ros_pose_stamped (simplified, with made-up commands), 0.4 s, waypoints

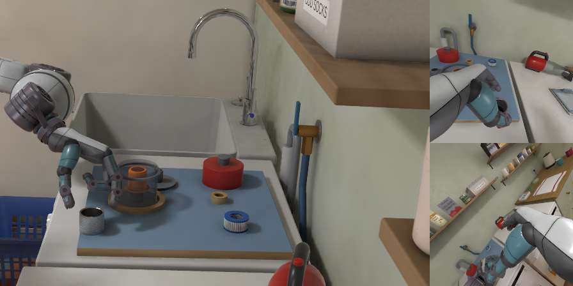R 482 -461 1226, 75 58 -32, 60 -80 -4, 119, tips 21 -14 152, 30 130 154, 6 130 155. L 783 -347 940, 18 -66 -73, -96 -27 1, 46, tips 21 -13 153, 21 -103 155, 8 -54 93. Camera 1003 -1691 1561, 2 94 -34, 100 1 7
right_pose: {position: {x: 0.4818, y: -0.4613, z: 1.2263}, orientation: {x: -0.775, y: -0.247, z: -0.546, w: 0.202}}
right_gripper: {position: 0.1190}
right_thumb: {thumb_x: 0.0213, thumb_y: -0.0135, thumb_z: 0.1519}
right_index: {index_x: 0.0300, index_y: 0.1296, index_z: 0.1536}
right_middle: {middle_x: 0.0057, middle_y: 0.1302, middle_z: 0.1545}
left_pose: {position: {x: 0.7829, y: -0.3473, z: 0.9399}, orientation: {x: 0.742, y: -0.559, z: 0.294, w: 0.226}}
left_gripper: {position: 0.0457}
left_thumb: {thumb_x: 0.0213, thumb_y: -0.0127, thumb_z: 0.1533}
left_index: {index_x: 0.0215, index_y: -0.1033, index_z: 0.1549}
left_middle: {middle_x: 0.0084, middle_y: -0.0542, middle_z: 0.0929}

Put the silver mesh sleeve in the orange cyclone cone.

right_pose: {position: {x: 0.4815, y: -0.4612, z: 1.2265}, orientation: {x: -0.775, y: -0.247, z: -0.546, w: 0.202}}
left_pose: {position: {x: 0.7824, y: -0.3469, z: 0.9366}, orientation: {x: 0.742, y: -0.559, z: 0.294, w: 0.226}}
left_gripper: {position: 0.0456}
left_thumb: {thumb_x: 0.0214, thumb_y: -0.0131, thumb_z: 0.1533}
left_index: {index_x: 0.0216, index_y: -0.1029, index_z: 0.1549}
left_middle: {middle_x: 0.0084, middle_y: -0.0543, middle_z: 0.0923}
